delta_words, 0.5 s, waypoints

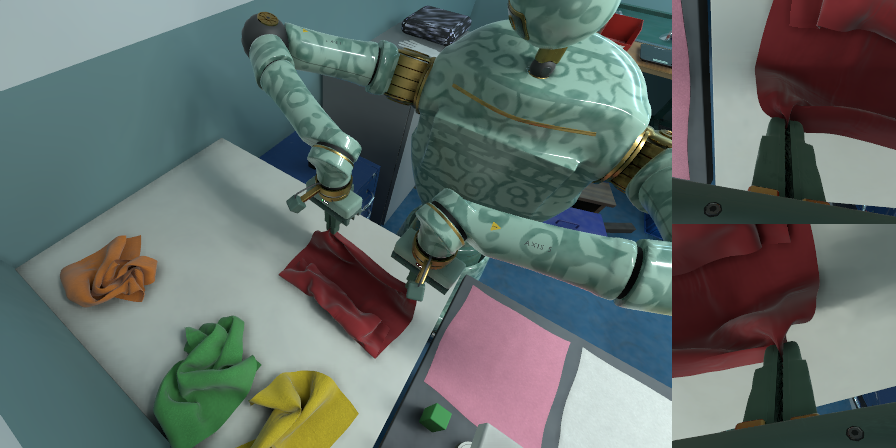R 14 546 409, 2 100 1, -74 1 67, 2. L 174 543 268, 1 100 1, -75 0 66, 2. Base. Camera 1405, 3 79 61, 100 -4 0

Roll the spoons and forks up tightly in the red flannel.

R left 39 up 19 near 44 tipaway 5 tipright 4 open 1 L left 40 up 19 near 43 tipaway 4 tipright 4 open 1 B500500500
